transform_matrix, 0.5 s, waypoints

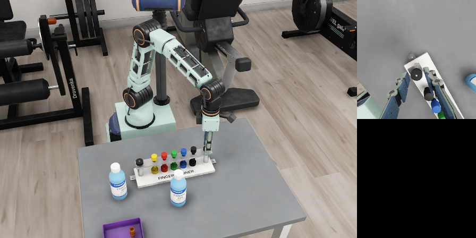R 407 214 1007, 0 0 -100, 97 -26 0, 39. Base. Camera 1325 -162 2034, -72 20 -67, 26 97 1
matrix: 0.257 0.966 -0.004 0.407 0.966 -0.257 0.002 0.214 0.001 -0.005 -1.000 1.007; gripper: 0.039
base: 0.000 0.000 0.000

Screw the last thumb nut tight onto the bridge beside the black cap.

matrix: -0.556 0.831 -0.004 0.408 0.831 0.556 0.007 0.213 0.008 0.001 -1.000 1.007
